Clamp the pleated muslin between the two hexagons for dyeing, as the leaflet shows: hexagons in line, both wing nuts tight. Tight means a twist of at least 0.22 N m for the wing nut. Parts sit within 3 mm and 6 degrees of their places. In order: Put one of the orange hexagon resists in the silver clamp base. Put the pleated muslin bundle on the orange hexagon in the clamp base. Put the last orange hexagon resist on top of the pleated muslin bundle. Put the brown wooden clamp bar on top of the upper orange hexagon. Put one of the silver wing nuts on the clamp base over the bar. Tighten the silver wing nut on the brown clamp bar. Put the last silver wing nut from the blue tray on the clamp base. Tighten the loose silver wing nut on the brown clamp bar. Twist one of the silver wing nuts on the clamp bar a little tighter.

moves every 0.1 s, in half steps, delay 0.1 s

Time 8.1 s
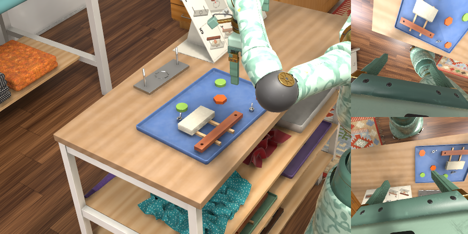C538 R567697646501600500452501412110e618644697 L536703560500600500548500588110e548673493

hold
B500501505
B498504516
L501500497 B497508531
R502498495 B496512545
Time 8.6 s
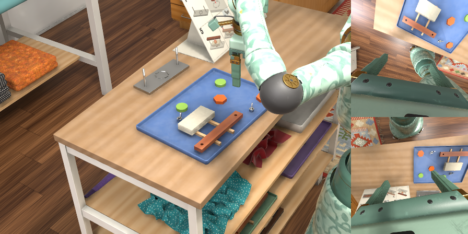C538 R565697642501600500455500411110e615644696 L537703556500600500545500589110e550673490

L500500496 B494515557
B493517564
B493518568
B492518569
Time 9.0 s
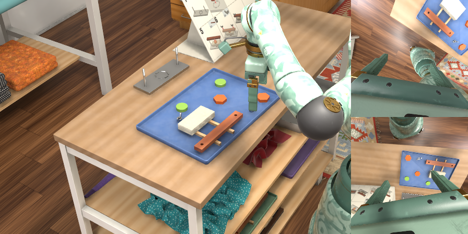C538 R557697622501600500469500405110e597644681 L543703532500600500531500595110e567673468

B493517566
B494515557
B495512545
B497508530
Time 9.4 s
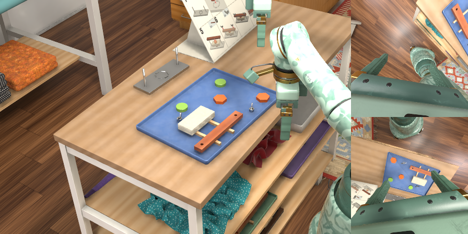C538 R552697592501600501490501401110e580644661 L556703501499600501511500599110e591673446

B499504515
hold
hold
hold
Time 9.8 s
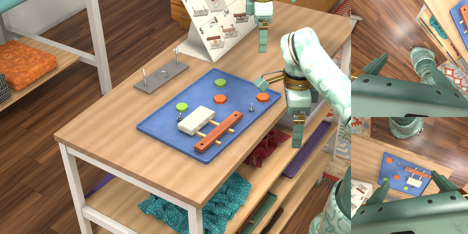C538 R551697587501600501494501400110e575644655 L559703496499600500507500600110e599673440

hold
hold
hold
hold
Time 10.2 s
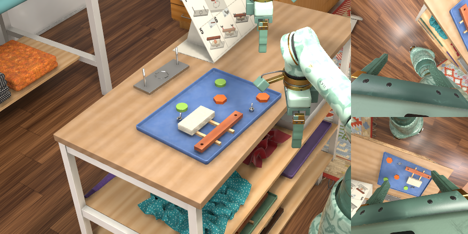C538 R551697587501600501494501400110e575644655 L559703496499600500507500600110e598673440

R500508500e498508501 L500508500e500504500
R500524500e492524502 L500524500e497518499
R498540501e486540503 L498540501e496532497
R497550502499500498500e484546504 L497550499499500498500e498536497
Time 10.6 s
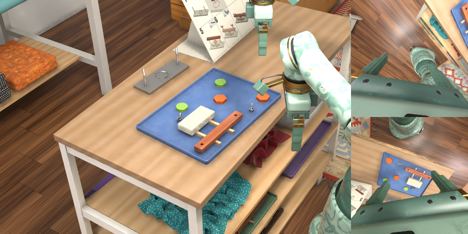C538 R551701587501600501494501400110e575647655 L559707497500600500507500600110e598675440

R500550500e484548504 L500550500e500536496
R502544499500500500500e486544503 L500542500e501534497
R502542499e486544503 L503540501e503534496
R502532499e486540503 L503534501501500502500e503532496
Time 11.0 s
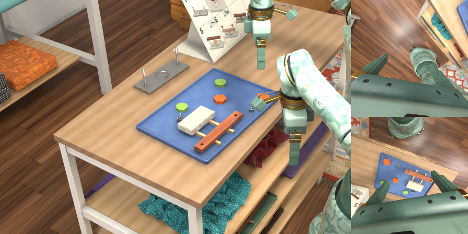C538 R551712587501600500494500400110e571657656 L559718496500600500507500600110e598683440

R504518500501500502500e490530503 L503520501e501524497
Re498510501 L504504500
R504498500
hold
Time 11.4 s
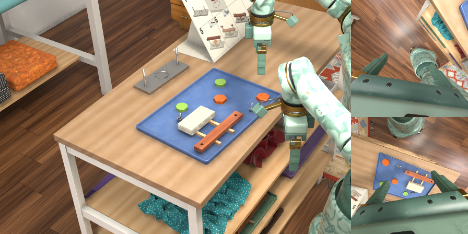C538 R551715587501600501494501400110e569663657 L559721497499600500507500600110e598688439

hold
hold
hold
R502502503500504500500
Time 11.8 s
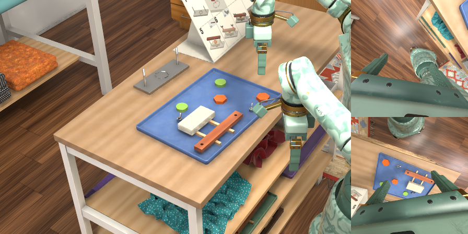C538 R551715587501600501494501400110e569662657 L559721497500600500507500600110e598688439

R501504506500512500500
R499508510500520500500
R498512513499528498500e494520515
R498516517499538498500e493526520
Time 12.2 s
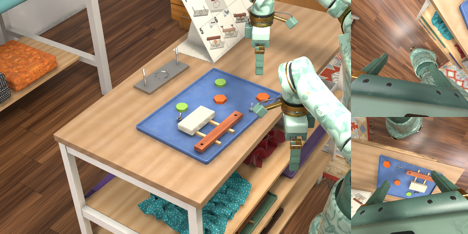C538 R551716588501600501483501402110e569663658 L559721497500600500507500600110e598688439

R498520522500546500500e496526525
R497524524500552500500e499524528
R500528525499558498500e497532527
R500530530499566498500e500534532
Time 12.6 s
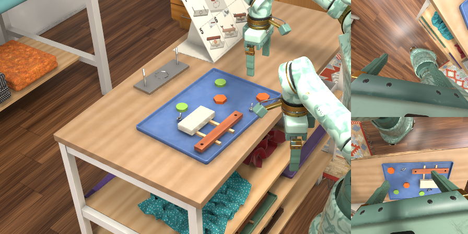C538 R551721593502600500449501414110e568669662 L559721497500600500507500600110e598688439

R500532532500572500500e500538532
R502534533500576500500e504542532
R503536535499582498500e504542532
R504536537501584497500e508540535
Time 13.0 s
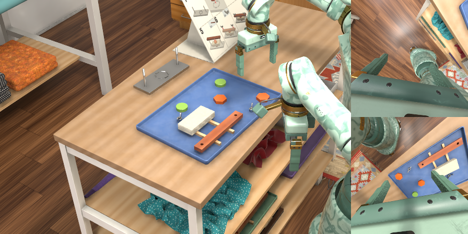C538 R551729600502600499411501455110e568677670 L559721497500600500507500600110e598688439

R507538537502586499500e510540535
R509538536502586499500e512542534
R510538535502588499500
R512538534500586500500
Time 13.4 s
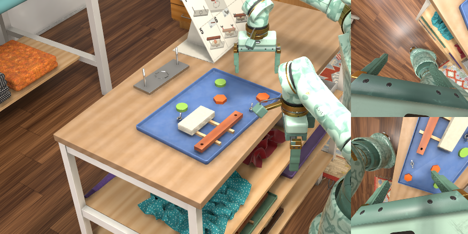C538 R552737608502600498402502518110e570686678 L559721497500600500507500600110e598688439

R512538534500584500500
R513534532502580499500
R514532529502578499500
R516528528502574499500
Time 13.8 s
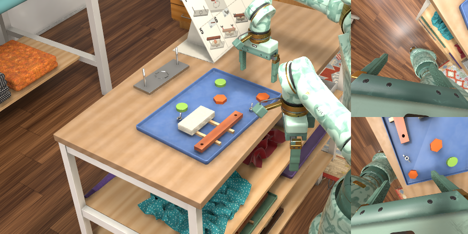C538 R554745615501600499431502572110e574694684 L559721497500600500507500600110e598688439

R515526526502566499500
R514522524503558501500
R513520520501552502500
R511516517500544500500
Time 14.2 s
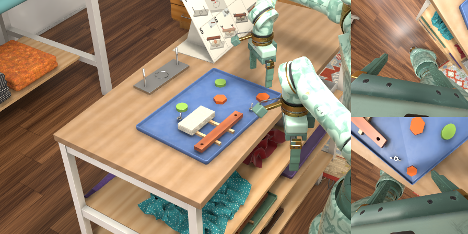C538 R557750621500600500473500596110e578700689 L559721497500600500507500600110e598688439

R510512513500534500500
R508508510502524499500
R505504504502516499500
R501502502
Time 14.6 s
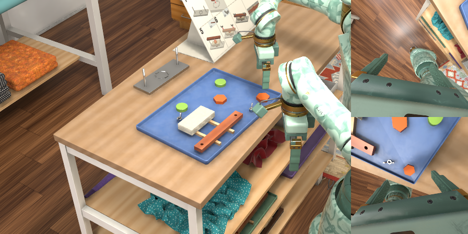C538 R559753623500600500495500600110e581703692 L559721497500600500507500600110e598688439

hold
R503500501
hold
hold
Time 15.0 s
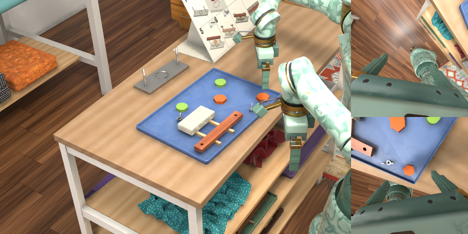C538 R559753623501600500498500600110e581704692 L559721497500600500507500600110e598688439

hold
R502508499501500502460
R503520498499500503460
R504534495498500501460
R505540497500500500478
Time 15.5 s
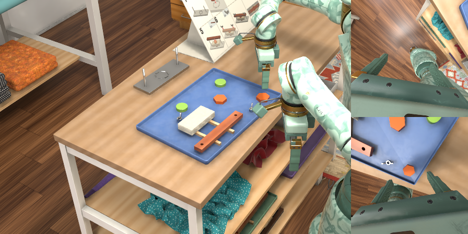C538 R560755623500600500498500600074e581705692 L559721497500600500507500600110e598688439

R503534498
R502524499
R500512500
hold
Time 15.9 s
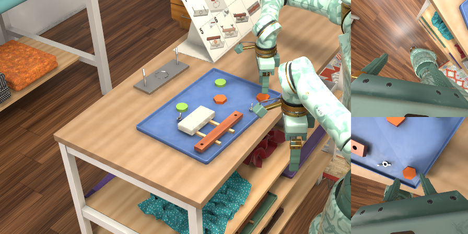C538 R560763623500600500498500600052e581709692 L559721497500600500507500600110e598688439

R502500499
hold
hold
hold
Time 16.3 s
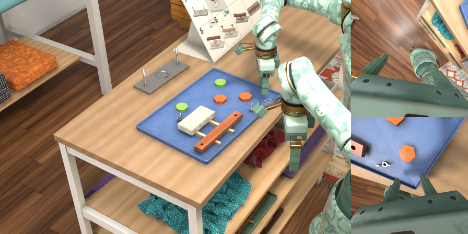C538 R560763623500600500498500600052e581709692 L559721497500600500507500600110e598688439

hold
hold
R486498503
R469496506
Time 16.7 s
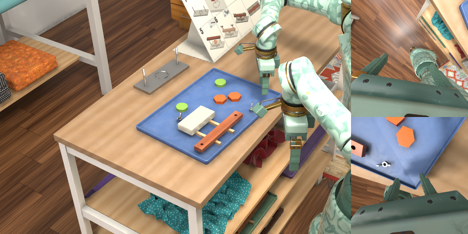C538 R560763623500600500498500600052e581709692 L559721497500600500507500600110e598688439

R448496506
R436498508
R443500509500498500500
R462500505
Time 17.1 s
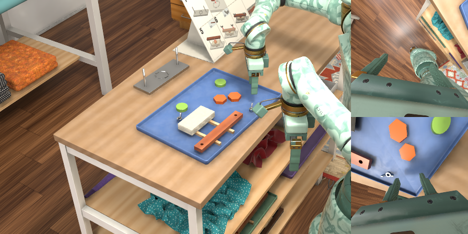C538 R550763624500600500498500600052e579708690 L559721497500600500507500600110e598688439

R480500502
R494500501
hold
hold
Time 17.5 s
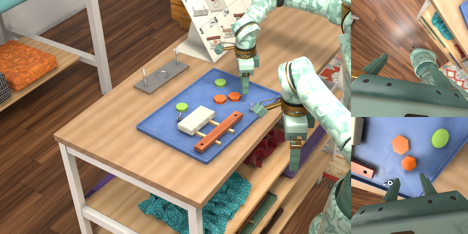C538 R544763624500600500497500600052e578708689 L559721497500600500507500600110e598688439

hold
hold
hold
R502498499
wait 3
R492500502
R480502504500502500500
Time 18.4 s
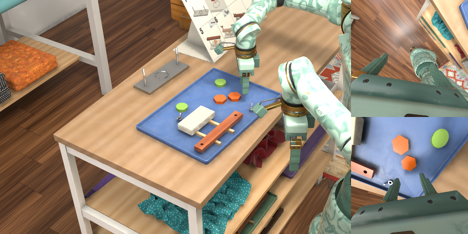C538 R544763624500600500497500600052e578708689 L559721497500600500507500600110e598688439

R466508505
R462514505500502500500
R474526503
R492534502
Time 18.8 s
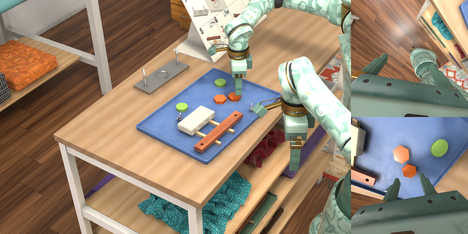C538 R538765625500600500498500600052e576709687 L559721497500600500507500600110e598688439

R498532501
R501526502
R502514499
hold
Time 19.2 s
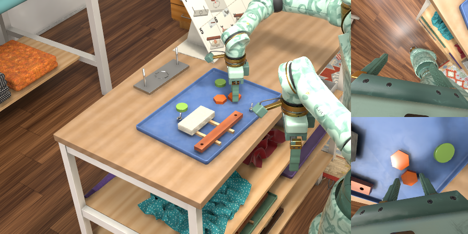C538 R537772625500600500499500600052e576712686 L559721497500600500507500600110e598688439

hold
R500498500500500500476
hold
hold
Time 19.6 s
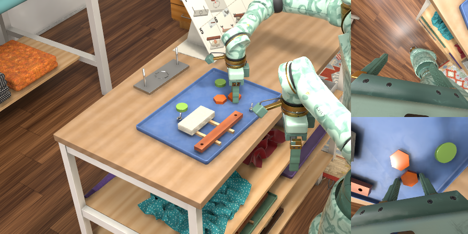C538 R537773625500600500499500600040e576712686 L559721497500600500507500600110e598688439

hold
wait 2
R501490502
R503478501
R502466499
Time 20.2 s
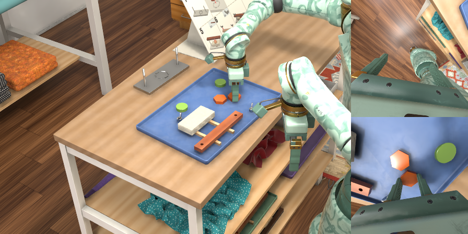C538 R537772625500600500499500600039e576712686 L559721497500600500507500600110e598688439

R502458499
R502462499
R500472500
R500486500
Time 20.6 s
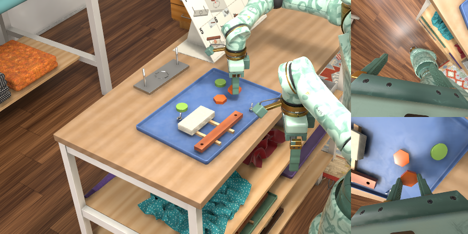C538 R537764625500600500499500600039e576708687 L559721497500600500507500600110e598688439

R500494500
hold
hold
R502488499
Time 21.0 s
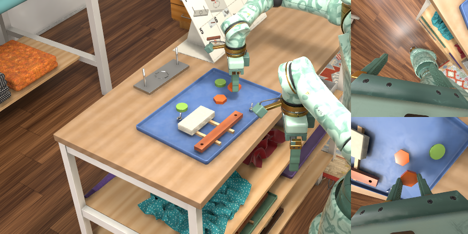C538 R537762625500600500499500600039e576707686 L559721497500600500507500600110e598688439

R502472499
R502454499
R503444501
R503452501
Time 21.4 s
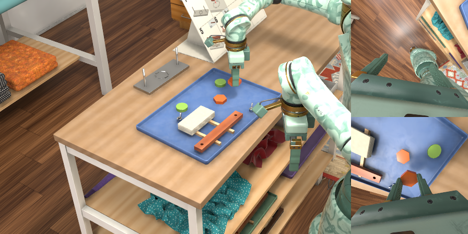C538 R537755625500600500499500600039e575704686 L559721497500600500507500600110e598688439

R500466500
R500482500
hold
R502498499
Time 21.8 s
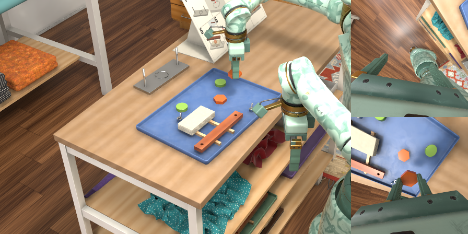C538 R537749625500600500499500600039e575700686 L559721497500600500507500600110e598688439

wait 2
B503501500
B507502500
B511502500
B516503500
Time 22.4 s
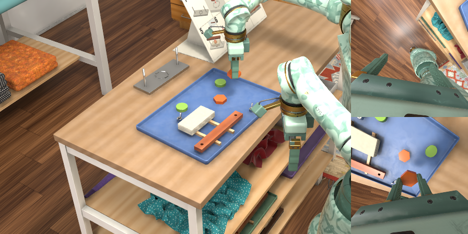C538 R535749625500600500499500600039e574700686 L558721496499600500507500600110e597688439

B519504500
B521504500
B522504500
B523504500
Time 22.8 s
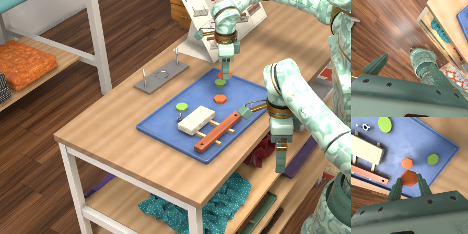C538 R527749624500600500499500600039e566700685 L550721495500600500507500600110e589688438

B521504500
B518504500
B514503500
B509502500
